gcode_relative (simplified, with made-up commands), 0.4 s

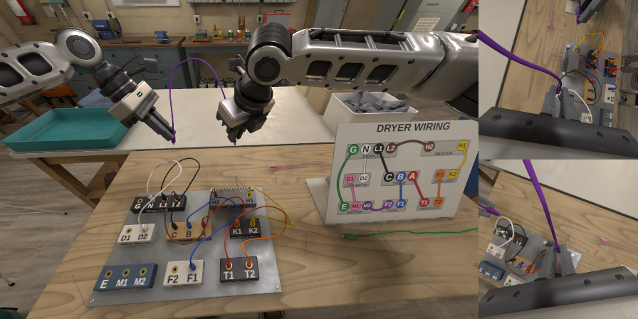R 456 11 1048, 33 26 -91, 63 -78 1, 11. L 468 186 1045, 1 -49 -87, -100 -4 0, 11. Base. Head 0 45. Camera 121 0 1294, 71 0 -71, 0 -100 0

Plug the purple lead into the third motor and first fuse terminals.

T1 G91 G1 X-19.8 Y59.8 Z-3.4 A7.4 B-9.5 C-21.0 S0.5
T2 G91 G1 X-16.3 Y-3.1 Z-2.4 A-8.3 B-0.2 C4.4 S0.0
